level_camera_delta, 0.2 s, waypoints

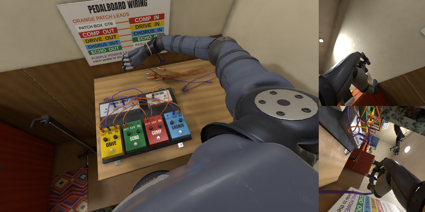R -185 486 555, -91 34 24, -27 -2 -96, 0, tips 17 36 106, 19 56 108, 7 45 62, -10 44 55, -22 42 50. L -507 303 143, -51 50 70, 29 86 -41, 33, tips 15 -13 110, 15 -80 110, 7 -43 74, -10 -40 66, -21 -39 60. Base. Head -36 58. Camera 671, 0 85 53, 100 0 0

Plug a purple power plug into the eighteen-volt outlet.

R500500500500500500501t501510495i502490494m500500500r500500500l500500500 L500500500500500500501t500500500i499499500m500500500r500500499l500500500 B500500500 E501500
